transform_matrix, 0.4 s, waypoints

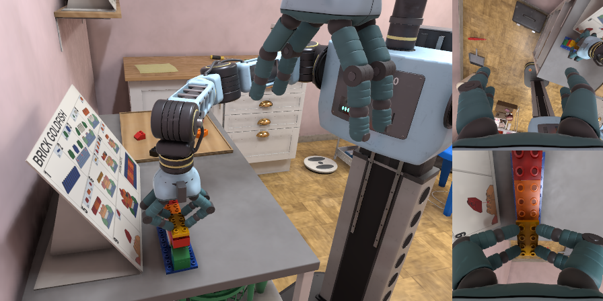R 583 -85 86, 0 -1 -100, -94 34 -1, 20, tips 19 -18 109, 19 18 108, -19 18 108, -19 -18 109. L 560 165 406, 0 0 -100, 0 -100 0, 112, tips 19 66 131, 19 -66 131, -19 -66 131, -19 66 131. Base. Camera 837 367 511, -56 -69 -45, -79 61 4
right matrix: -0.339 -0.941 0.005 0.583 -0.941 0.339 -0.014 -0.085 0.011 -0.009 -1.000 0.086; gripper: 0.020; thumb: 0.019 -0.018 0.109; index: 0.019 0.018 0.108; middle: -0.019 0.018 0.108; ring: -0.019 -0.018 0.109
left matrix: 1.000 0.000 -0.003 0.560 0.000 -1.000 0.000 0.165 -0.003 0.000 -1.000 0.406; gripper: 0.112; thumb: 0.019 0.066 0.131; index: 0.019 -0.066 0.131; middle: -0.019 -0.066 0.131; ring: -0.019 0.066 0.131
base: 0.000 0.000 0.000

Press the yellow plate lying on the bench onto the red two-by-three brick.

right matrix: -0.339 -0.941 0.012 0.583 -0.941 0.340 0.004 -0.085 -0.008 -0.010 -1.000 0.082; gripper: 0.005; thumb: 0.019 -0.014 0.107; index: 0.019 0.012 0.105; middle: -0.019 0.012 0.105; ring: -0.019 -0.012 0.106
left matrix: 1.000 0.000 -0.001 0.559 0.000 -1.000 0.001 0.165 -0.001 -0.001 -1.000 0.406
